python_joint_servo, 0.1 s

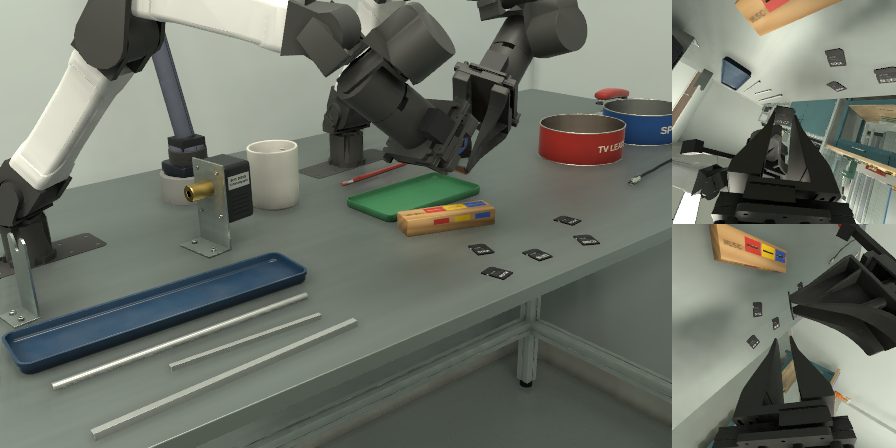R joints 29 42 61 38 57 48, 480 74 984, 19 73 -65, 3 66 75, 16. L joints 8 26 81 57 41 -50, 460 136 968, 8 -77 -63, 92 30 -25, 23. Camera 1061 -620 1256, -70 62 -36, 67 74 -4
right.servo_j([0.512, 0.724, 1.071, 0.664, 0.994, 0.842])
right.gripper.move(0.016)
left.servo_j([0.140, 0.450, 1.416, 0.988, 0.718, -0.866])
left.gripper.move(0.023)

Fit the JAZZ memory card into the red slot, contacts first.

right.servo_j([0.527, 0.724, 1.095, 0.615, 0.994, 0.864])
left.gripper.move(0.021)
